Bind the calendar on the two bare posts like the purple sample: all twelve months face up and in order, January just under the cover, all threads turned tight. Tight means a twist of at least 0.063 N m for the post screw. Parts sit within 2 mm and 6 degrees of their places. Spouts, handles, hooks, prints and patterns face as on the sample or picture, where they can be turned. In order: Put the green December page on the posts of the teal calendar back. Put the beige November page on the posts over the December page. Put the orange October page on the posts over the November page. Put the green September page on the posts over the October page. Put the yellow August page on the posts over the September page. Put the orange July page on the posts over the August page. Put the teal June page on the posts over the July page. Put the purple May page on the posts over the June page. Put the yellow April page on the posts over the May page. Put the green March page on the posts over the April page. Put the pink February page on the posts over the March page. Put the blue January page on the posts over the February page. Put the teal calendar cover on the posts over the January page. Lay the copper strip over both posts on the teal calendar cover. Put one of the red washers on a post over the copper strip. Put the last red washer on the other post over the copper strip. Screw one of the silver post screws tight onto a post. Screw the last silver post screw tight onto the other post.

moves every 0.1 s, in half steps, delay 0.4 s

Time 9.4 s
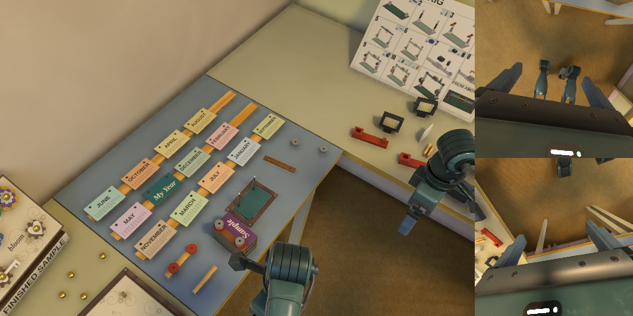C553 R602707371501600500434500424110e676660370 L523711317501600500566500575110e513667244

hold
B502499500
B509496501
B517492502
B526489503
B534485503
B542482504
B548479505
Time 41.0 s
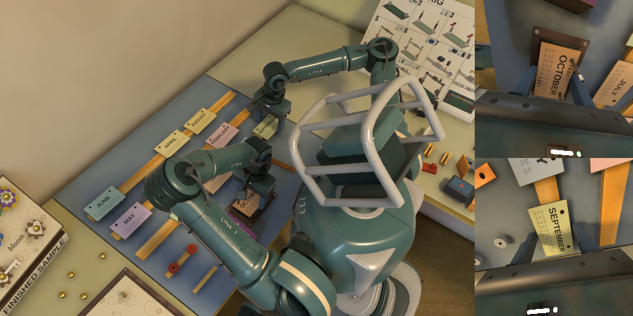C553 R532764484501600500421500561063e604699495 L516763413500600499420501560065e474671364

L499476498
L494450499
L480426500e496474458
R500496500 L462418499e492476446
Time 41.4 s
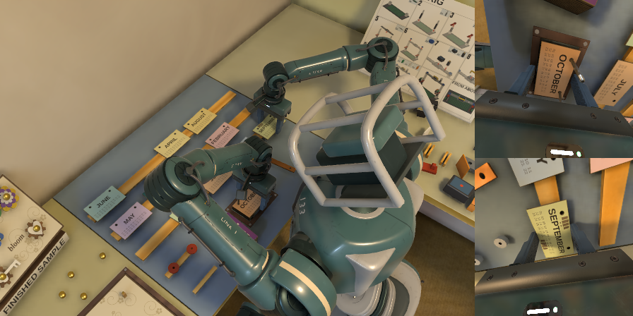C553 R532764484501600500421500561059e604699495 L516763413500600499420501560067e474671364

R499478496 L433432498500502500500e480490440
R496456485 L409458496e470508443
R488444457 L395484497e466520451
R483446428 L392504496e467528460
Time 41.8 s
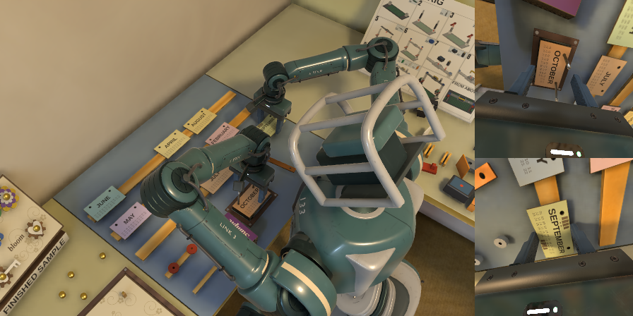C553 R532764484501600500421500561059e604699495 L513751413500600500420500560067e473668359

R480456407 L394514495e470530467
R479466398 L394518495e474530472
R478474394 L392518496e478530477
R477478392 L390518497e480530480
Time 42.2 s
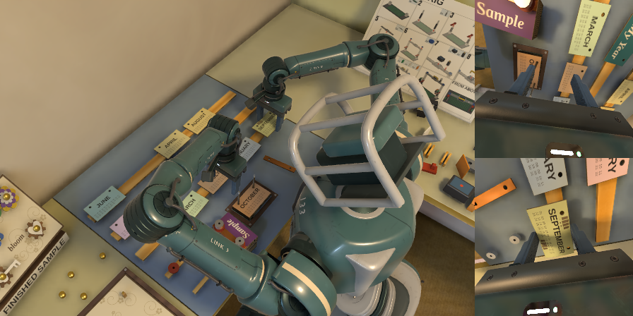C553 R530754477501600500421500561059e603696494 L493744413501600500421501561067e467668346

R477478392498500501500 L392516496
R476478395e429458469 L394516495500502500500
R478478394e424456459 L392516496
R476480395e424462455 L394518495
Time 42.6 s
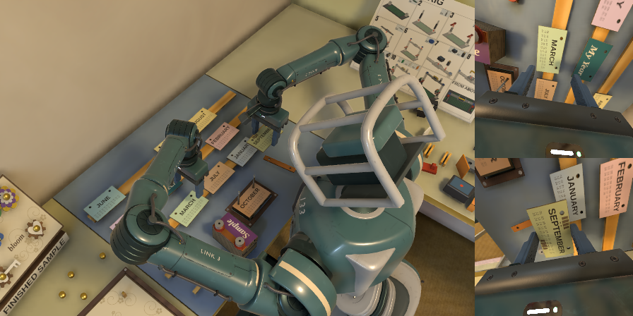C553 R525747456501600501421500561059e592688492 L470748412501600500421501561067e461675340

R478488394497498500500e422470449 L392518496500500503500
R478498401e426476448 L392518496
R485516431 L396520498
R492530463 L402522499
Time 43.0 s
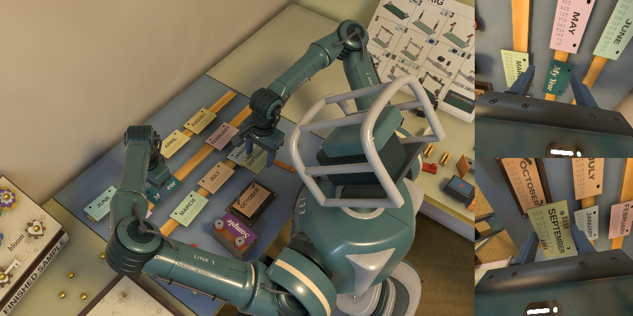C553 R520742433501600501421500561059e575679485 L447751411502600500421502562067e458682338

R496530488 L426524501
R499520498 L451522502501502502500
R500514500 L476514501
R500512500
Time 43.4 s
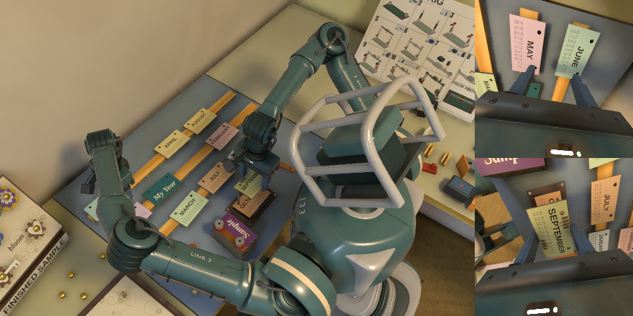C553 R517744415501600501421500561059e560674475 L424756410501600499421501562067e455689342

R500508500
hold
hold
R501518502
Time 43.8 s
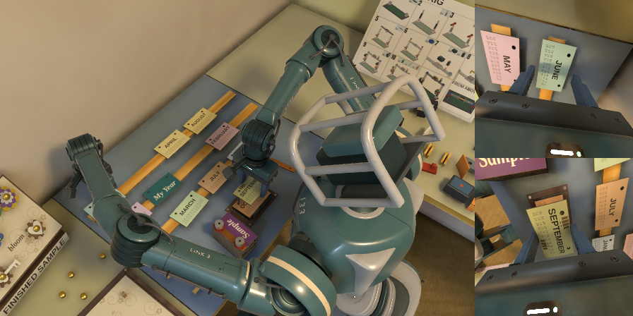C553 R516748414501600500421501561059e557676474 L414760409501600500422501563067e455695347

R501536502
R502544499
R500542500
R500536500
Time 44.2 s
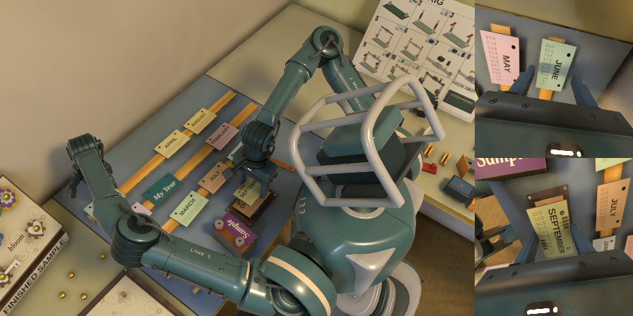C553 R516749414501600500421501561059e557677474 L414759410500600500422501563067e455695347

R500530500
R500516500
hold
hold
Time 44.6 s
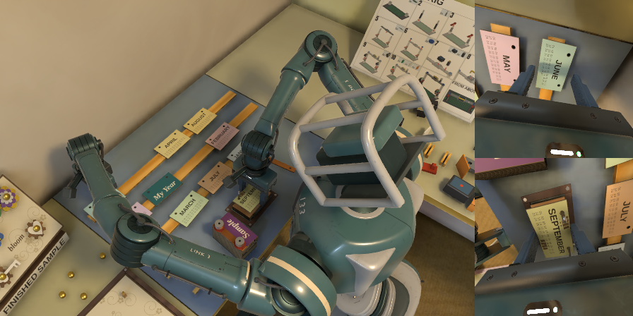C553 R516758414501600500421501561059e554680474 L414759410500600500422500562067e455695347

R500500500500500500509
hold
hold
hold
R500496500
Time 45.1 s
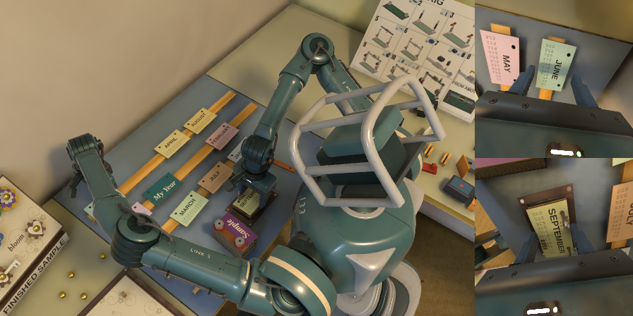C553 R516761414501600500421501561059e553682475 L414759410500600500422500562067e455695347

R500478500
R498458504
R489436518e529472506
R479424538
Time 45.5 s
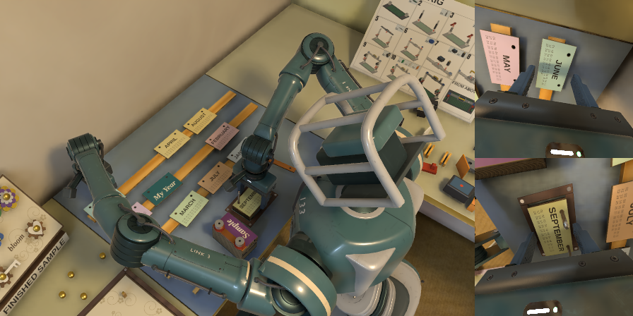C553 R516761414501600500421501561068e553682475 L414759410500600500422500562067e455695347

R467438560500498500500
R458464577
R452490586
R450504590
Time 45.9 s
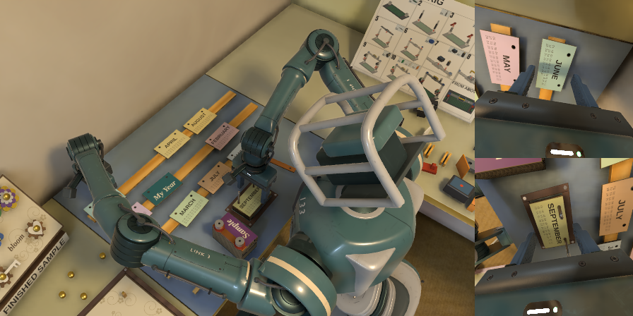C553 R516753416501600500421501561068e556679475 L414759410500600500422500562067e455695347

R451512592503498500500
R451516592e499520508
R452516589e498518507
R452514589e491522504
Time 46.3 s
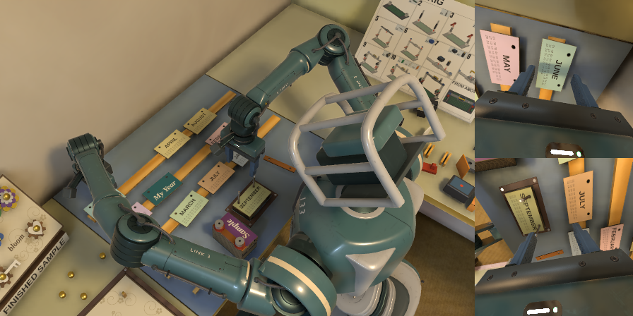C553 R507744431501600499420501560068e563680480 L414759410500600500422500563067e455695347

R450514590e487524502
R450516590500498500500e479524498
R452516589
R451518587503498500500
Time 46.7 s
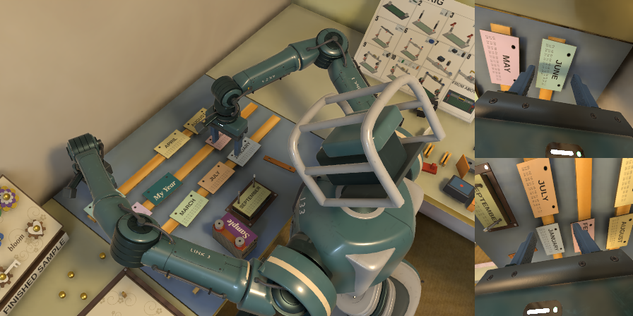C553 R497747451501600500419501559068e563685483 L414759410500600500422500562067e455695347

R453524583
R456528578
R468532557
R480532533
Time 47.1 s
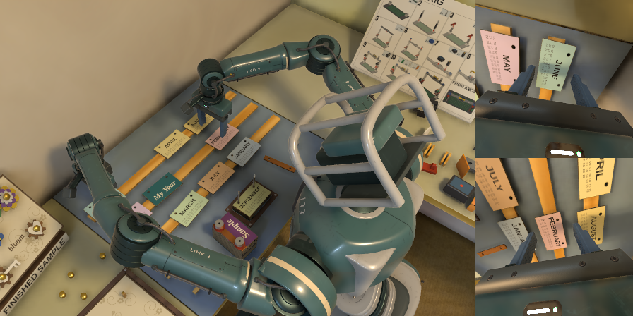C553 R486750470501600499419501559068e559690482 L414759410500600500422500562067e455695347

R490520513501498502500
hold
hold
hold
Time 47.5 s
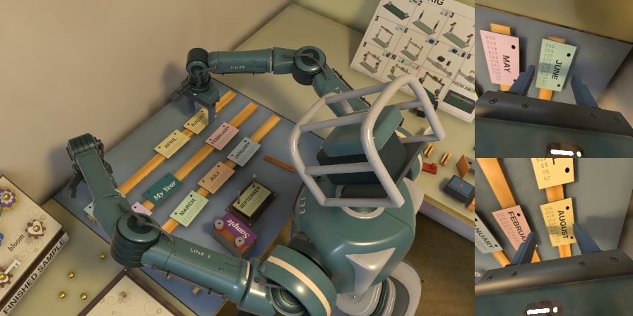C553 R477756487501600500419501558068e551697479 L414759410500600500422500562067e455695347

R501520502500502500500
R501538504
R500530503500502500500
R500510500
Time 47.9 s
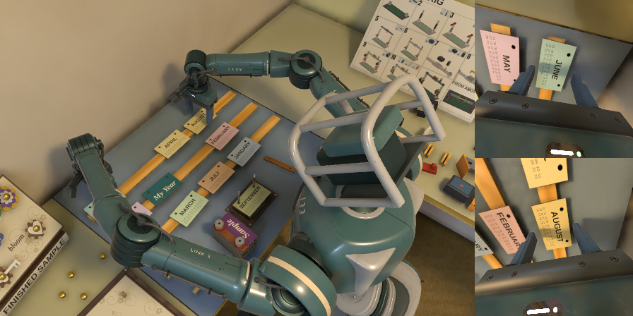C553 R476758488501600500418500557068e550699479 L414759410500600500422500562067e455695347

hold
hold
R500500500500500500491
hold
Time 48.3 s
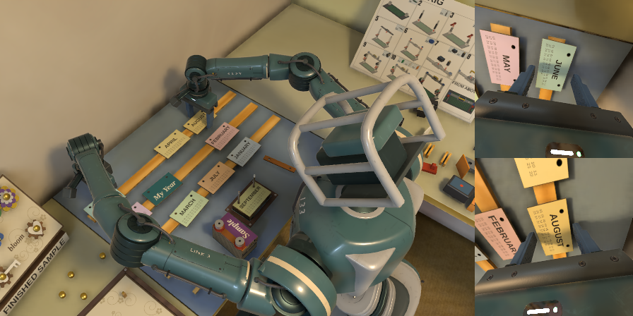C553 R476764489501600500419500559068e550702479 L414759410500600500422501562067e455695347

hold
hold
hold
hold
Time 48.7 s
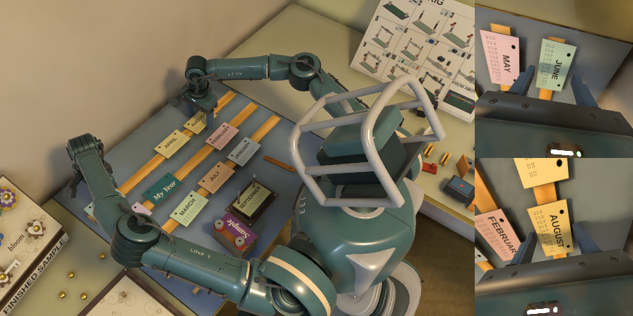C553 R476764489501600500419500559065e550702479 L414759410500600500422500562067e455695347

R504480495
R510460483
R524452455
R539458428
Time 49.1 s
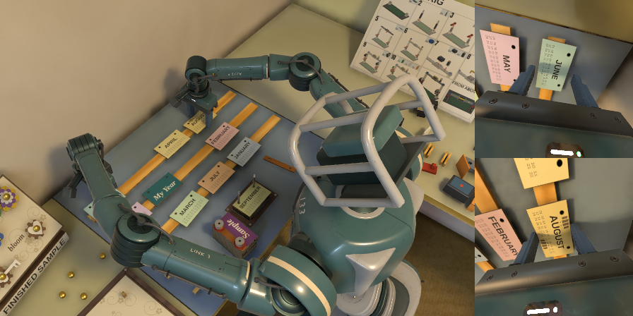C553 R476764489501600500419500559059e550702479 L414759410500600500422500562067e455695347

R548466414e541460514
R550474407498502501500e538462511
R552478406
R552480406499502498500 L500500500
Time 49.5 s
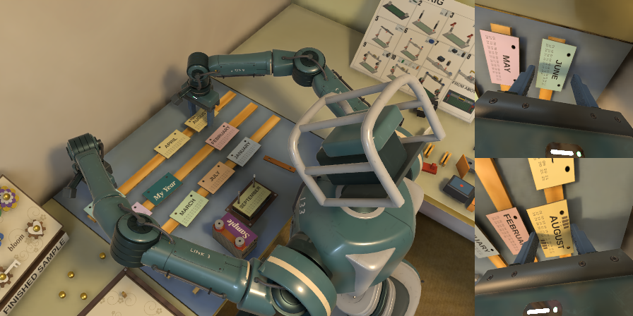C553 R479757484501600501419500559059e553697481 L414759410500600500422501562067e455695347

R551482404
R551482404
R551480404e506470491
R551480404497502500500e501468484
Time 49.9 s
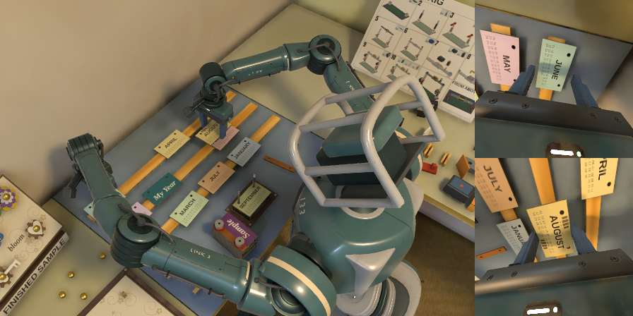C553 R489751465500600501419499559059e561689483 L414759410500600500422501562067e455695347

R551482404e497470482
R552484406e492472479
R552486406e485470474
R548492411
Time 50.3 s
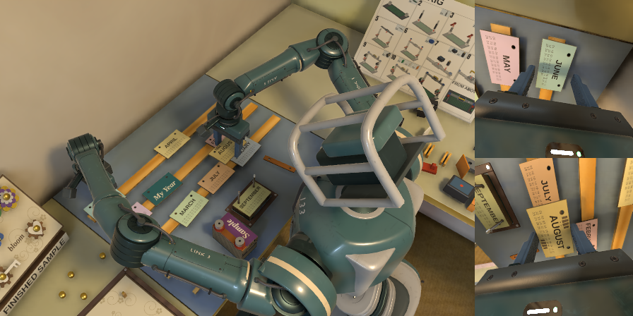C553 R500746444500600501420500560059e563683482 L414759410500600500422501562067e455695347

R532506436
R520520463
R508522484
R504518495
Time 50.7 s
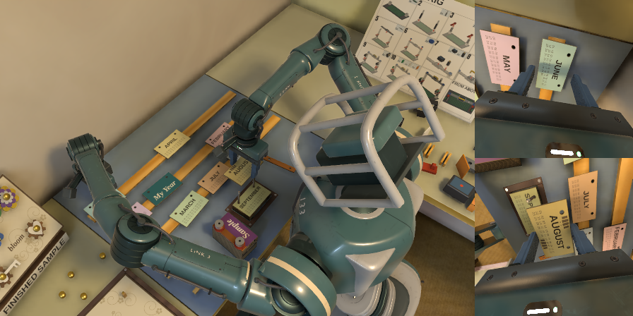C553 R512743424500600501420500560059e562677477 L414759410500600500422501562067e455695347

R500514500
R500514500
hold
hold
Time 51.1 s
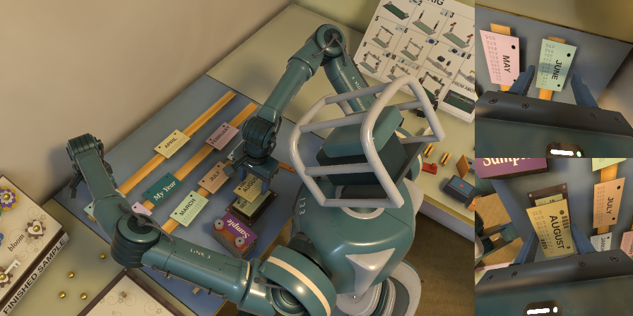C553 R517746414501600501420500560059e558675474 L414759410500600500422501562067e455695347

hold
R498526501
R498550501
R500556500
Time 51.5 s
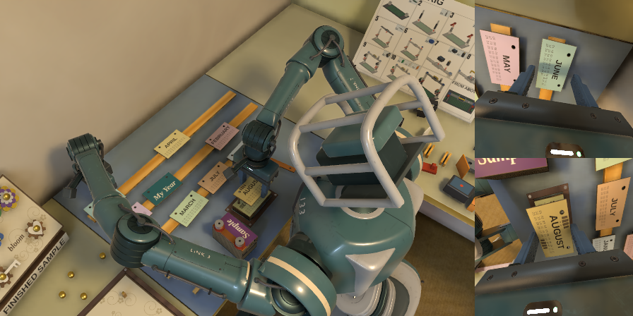C553 R517748414501600500420500560059e557676474 L414759410500600500422500563067e455695347

R500546500
R502528499
hold
hold
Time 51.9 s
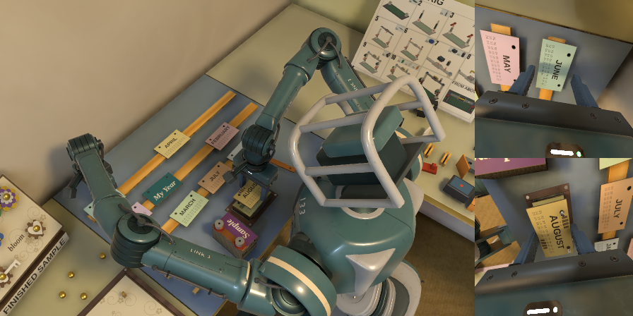C553 R516754414501600500420500560059e555679474 L414759410500600500422500562067e455695347

hold
R498498501500500500509
hold
R500500500
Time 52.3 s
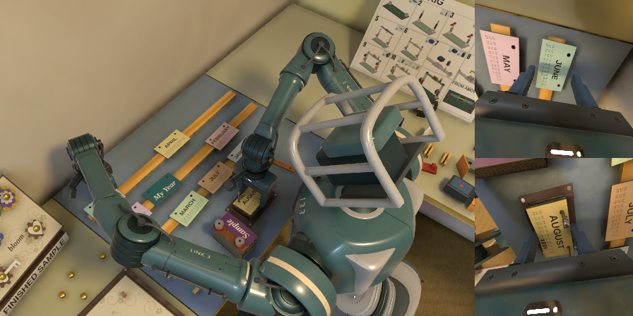C553 R517760414501600501420500560059e553682474 L414759410500600500422500562067e455695347

hold
R495492504e504490499
R486474511
R463470528
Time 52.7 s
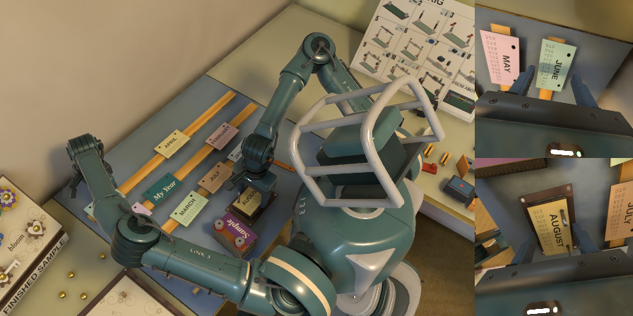C553 R516760414501600501420500560068e553682475 L414759410500600500422500562067e455695347

R434480549
R417494563
R414504565
R425512557
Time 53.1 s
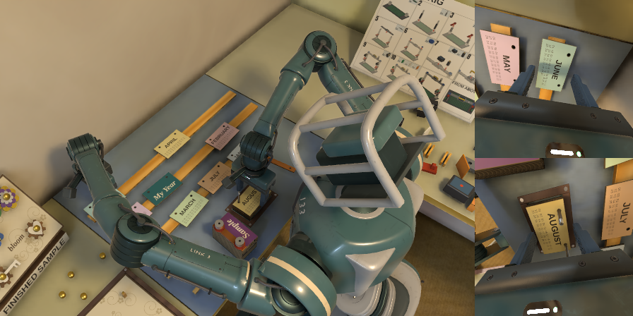C553 R515758415501600500420500560068e554680474 L414759410500600500422500562067e455695347

R446518541
R468518524
R487510510
hold
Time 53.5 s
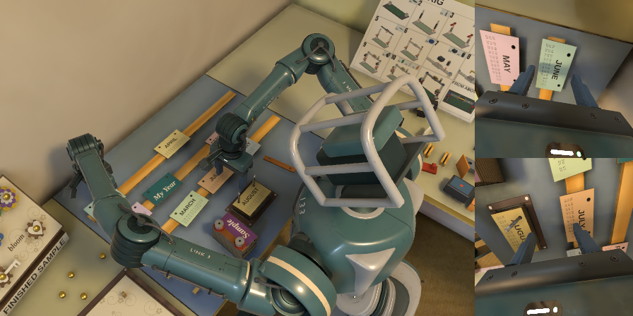C553 R499755428501600500420501560068e553684476 L414760410500600500422500562067e455695347

hold
R500520500e496502498
R498538501500502500500
R500530500
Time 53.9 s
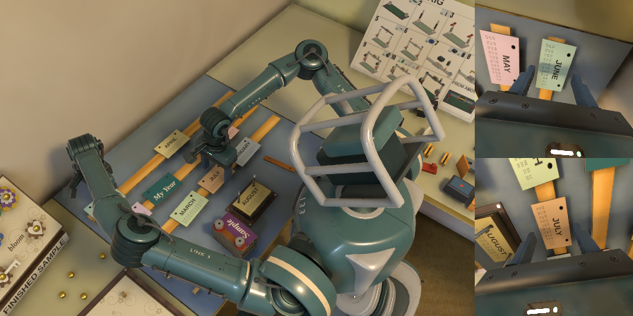C553 R491758434501600500420501560068e550688475 L414760410500600500422500562067e455695347

R500510500
hold
hold
R500500500500500500491
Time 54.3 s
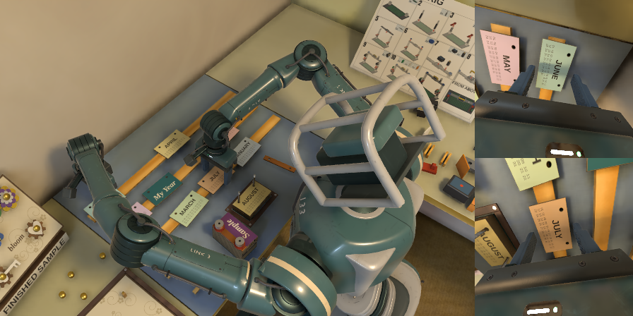C553 R491762434501600500421501561068e550689475 L414759410500600500422500562067e455695347

hold
hold
R500500500500500500497
hold
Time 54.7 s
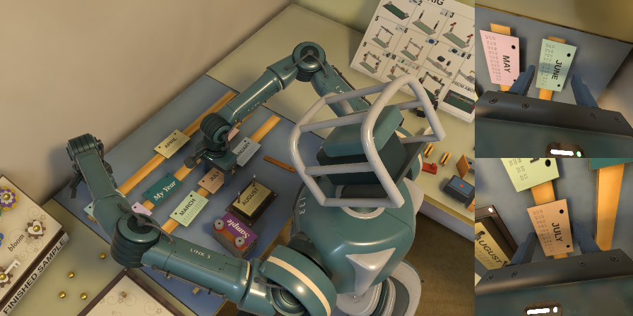C553 R491764434501600500421501561068e549690475 L414760410500600500422501562067e455695347

hold
hold
hold
hold
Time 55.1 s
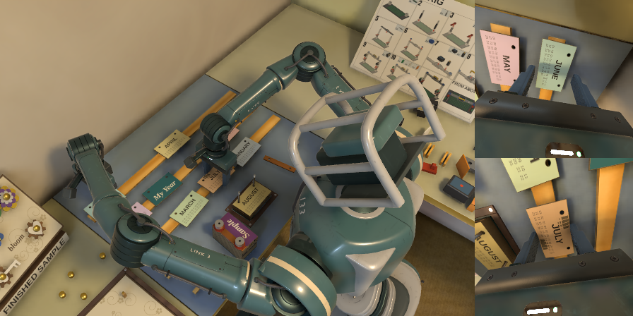C553 R491764434501600500421501561057e549690475 L414760410500600500422501562067e455695347

R502478499
R506452495
R524432482
R545426466
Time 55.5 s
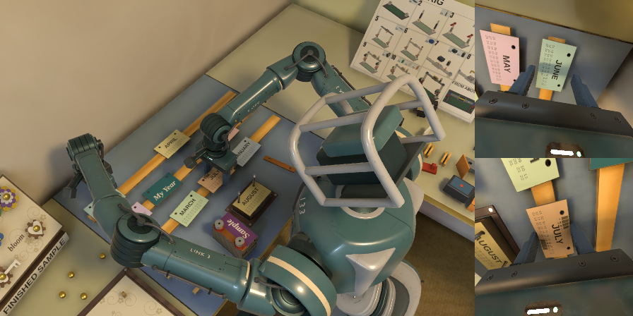C553 R491764434501600500421501561057e549690475 L414759410500600500422500562067e455695347

R564432452
R575448443
R580466440e525460494
R575480443e520466493
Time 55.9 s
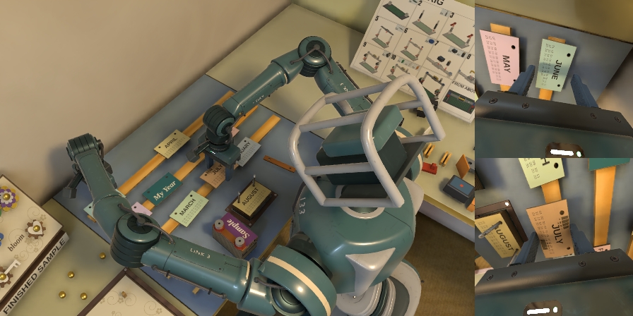C553 R495753431501600500421501561057e552685475 L414760410500600500422501562067e455695347

R556504458e508484494
R530526477e497502500
R511530492e493508500
R503522498
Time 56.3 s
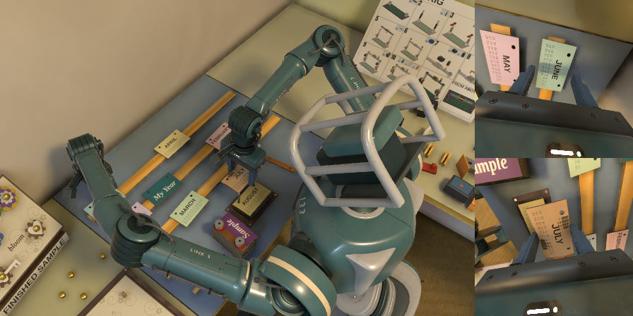C553 R511743419500600501421500561057e558676475 L414760410500600500422501562067e455695347

R500516500
R498514501
hold
hold
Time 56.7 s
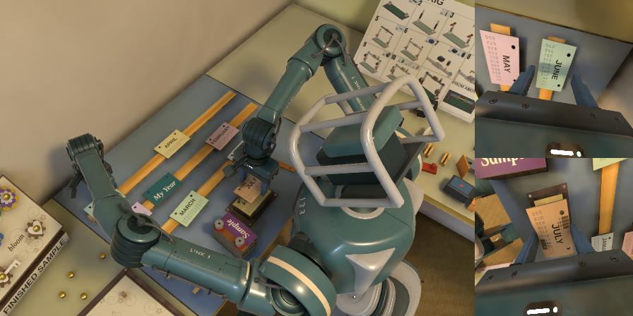C553 R517747414501600500421500561057e558675474 L414760410500600500422501562067e455695347

R500500500
hold
hold
hold
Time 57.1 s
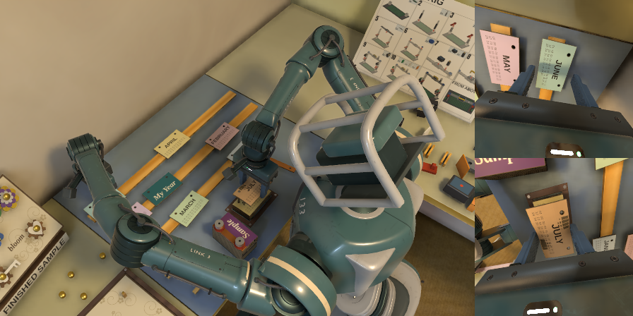C553 R516749415501600500421501561057e557676474 L414759410500600500422500562067e455695347

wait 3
R501522502 L500520500
R500542500 L500538497
R500548500 L500530497
R500540500498498501500 L500510500
R500524500
R500508500500500500500
hold
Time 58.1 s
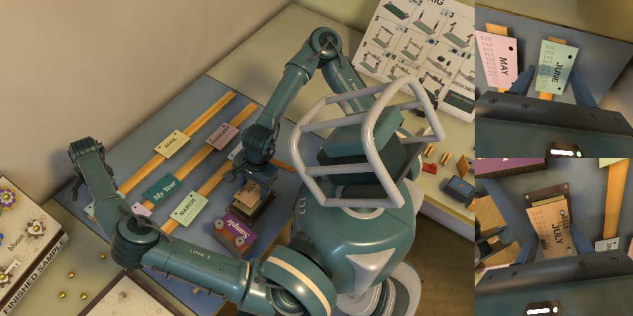C553 R517754415501600500421501561057e556678474 L415764409500600500422501562067e455697347

hold
hold
R500500500500500500510 L500500500500500500491
hold
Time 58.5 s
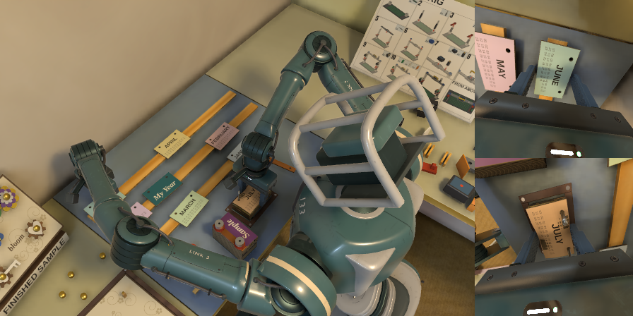C553 R516759415501600500420501560057e554681475 L414765409500600500422500562067e454698347

hold
hold
hold
hold
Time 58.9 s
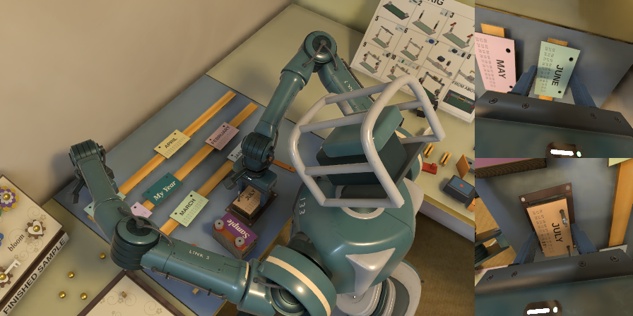C553 R517759415501600500420501561065e554681474 L415765409500600500422500562060e454698347

R490484507
R477470520
R451474542
R429488559e500510507
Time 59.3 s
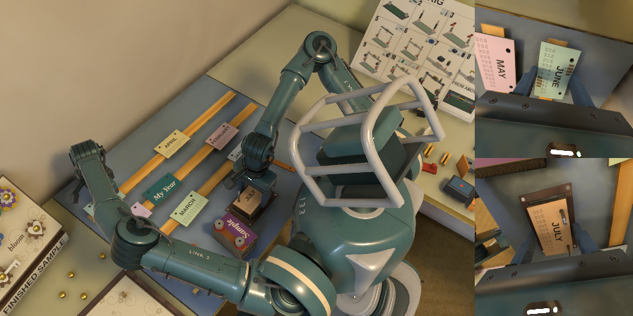C553 R517759415501600500420501561067e554681474 L415765409500600500422500562059e454698347

R416496568
R415500569
R417504570
R416504571
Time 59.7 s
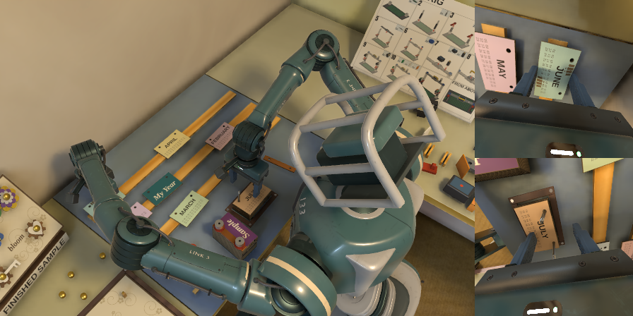C553 R509754421501600500420501561067e556681476 L415765409500600500422500562059e454698347

R416502571
R416502568 L502496499
R415502569 L510478500
R415504569503500500500 L521460502
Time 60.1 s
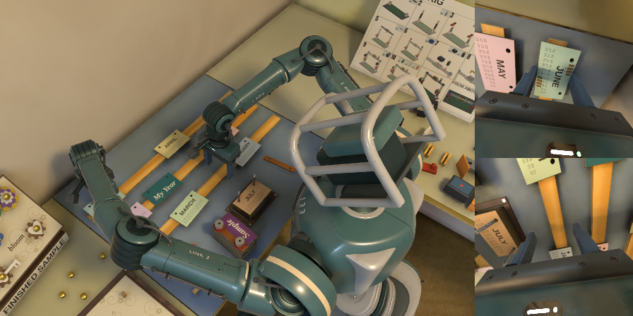C553 R491754436501600499420502561067e553685476 L415765409500600500422500562059e454698347

R419506566 L550456503
R425508559 L580462503
R439512549 L600470503500498500500
R455518534 L608476504
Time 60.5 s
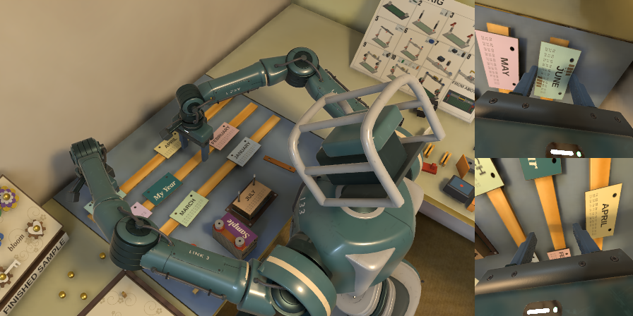C553 R473755451501600499420502561067e545692472 L416762409500600500422500562059e454696346

R474514519 L612480506e512462483
L614484505e514464492
R498500501 L614484505e513468498
L614484505e514470505
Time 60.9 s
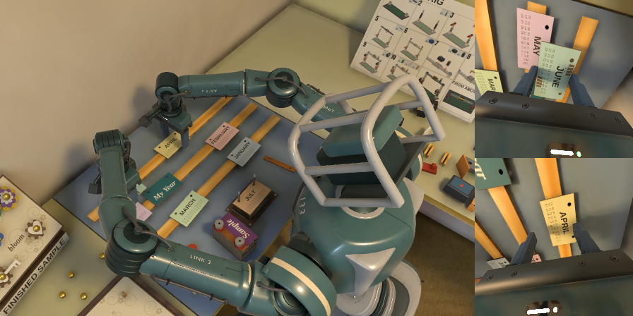C553 R458757463501600499420502561067e533700461 L433754410500600500421500562059e455689340

L611484504e516470511
L612484506e519470518
L612484506e522470523
L612484506500498497500e524470529
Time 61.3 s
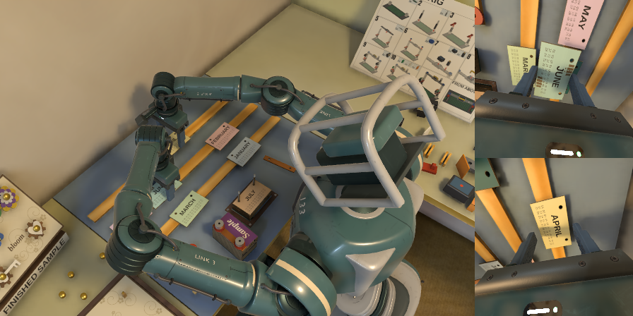C553 R456758465501600500420501560067e530703456 L458750411500600500421500562059e458681337

L612484506
L611484504
L610488503
L606492505
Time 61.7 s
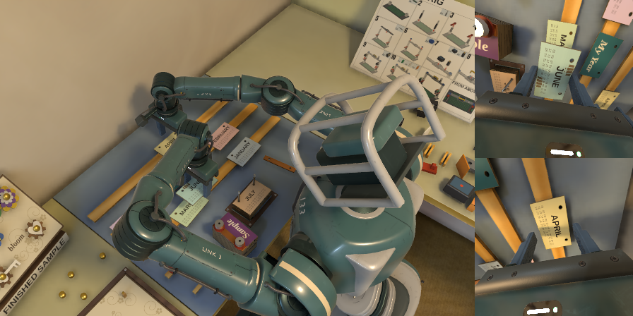C553 R456759465501600500420501561067e530703457 L482747412500600500421500562059e462674341

L581506504
L551520502
L524522502e513496520
L508520501e507498510
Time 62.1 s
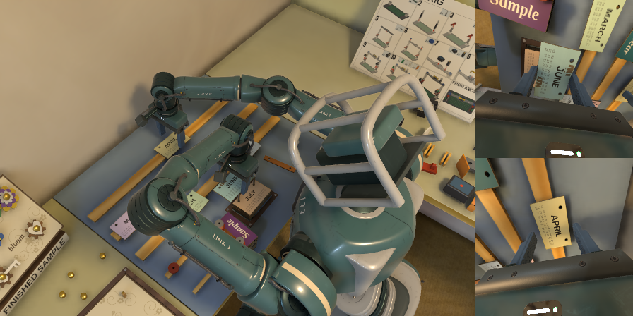C553 R456759465501600500420501561067e530703457 L506744413500600500421500561059e469668349

L500516500500500500500e501504504
L499514498
L500508500
hold
